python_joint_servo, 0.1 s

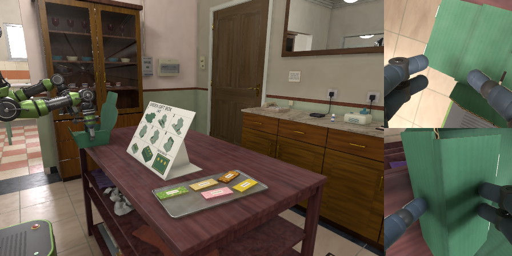R joints -10 3 99 -9 -99 -82, 488 -96 69, 6 52 -85, -4 85 52, 51, tips 0 -30 144, 12 39 145, -12 37 145. L joints -4 -10 123 19 -90 104, 456 208 138, 25 33 -91, 25 -93 -27, 40, tips 0 29 145, 12 -28 147, -12 -28 147. Torso joints 694. Base. Camera 253 -1503 431, 54 81 -24, 84 -55 1
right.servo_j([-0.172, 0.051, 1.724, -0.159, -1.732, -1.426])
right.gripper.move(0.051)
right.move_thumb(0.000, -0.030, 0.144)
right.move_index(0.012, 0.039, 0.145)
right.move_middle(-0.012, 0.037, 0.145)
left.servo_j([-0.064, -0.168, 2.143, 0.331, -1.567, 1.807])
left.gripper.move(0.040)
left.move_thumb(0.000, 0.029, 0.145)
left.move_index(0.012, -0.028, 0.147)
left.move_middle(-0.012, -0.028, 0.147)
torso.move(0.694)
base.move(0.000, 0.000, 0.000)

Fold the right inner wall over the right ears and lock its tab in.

right.servo_j([-0.202, 0.054, 1.691, -0.199, -1.722, -1.400])
right.gripper.move(0.036)
right.move_thumb(0.000, -0.030, 0.145)
right.move_index(0.012, 0.032, 0.146)
right.move_middle(-0.012, 0.028, 0.146)
left.servo_j([0.045, -0.111, 2.078, 0.456, -1.531, 2.063])
torso.move(0.693)
